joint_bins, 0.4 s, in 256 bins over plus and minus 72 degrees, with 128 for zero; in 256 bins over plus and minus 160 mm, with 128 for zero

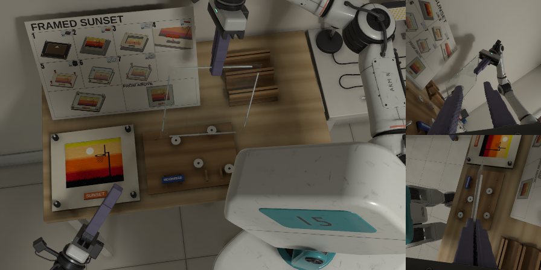R joints 100 34 -86 66 122 -101 153, 505 -157 1077, -27 38 -89, 85 -34 -40, 2. L joints 0 42 -14 84 -24 72 -40, 436 192 964, 30 -90 31, -40 18 90, 40. Torso joints 376. Base. Camera 41 234 2131, 31 -23 -92, -61 -79 0

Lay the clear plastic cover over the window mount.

111 116 138 112 146 138 139 0 128 128 128 128 128 128 128 80 128 128 128 128
